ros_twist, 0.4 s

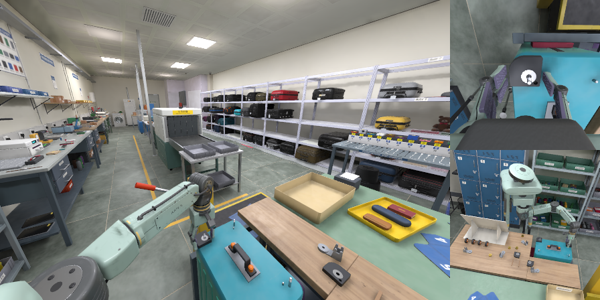R 562 418 20, 0 0 -100, 94 -34 0, 68. Base. Head 37 17. Camera 230 57 535, 76 58 -29, 61 -80 0

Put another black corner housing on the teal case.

twist: {linear: {x: 0.004, y: -0.025, z: 0.062}, angular: {x: 0.00, y: 0.00, z: -0.09}}
gripper: {position: 0.076}
cmd_vel: {linear: {x: 0.000, y: 0.000}, angular: {z: 0.000}}
head: {pan: 0.00, tilt: 0.00}
